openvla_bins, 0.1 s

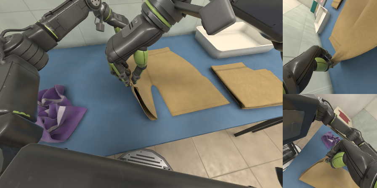R -31 -34 283, -3 58 81, -98 13 -13, 0, tips 15 36 124, 21 50 126, 4 51 127, -13 47 121, -27 49 110. L -97 -301 615, -6 26 96, -98 18 -11, 0, tips 19 -46 123, 22 -60 125, 4 -49 126, -12 -49 122, -27 -51 109. Base. Head 10 55. Camera 1237, 0 -57 -82

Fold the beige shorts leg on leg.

134 125 126 128 128 128 0 128 128 128 128 128 128 128 128 128 128 128 128 128 128 128 131 127 127 128 128 128 0 128 128 128 128 128 128 128 128 128 128 128 128 128 128 128 128 128 128 128 128
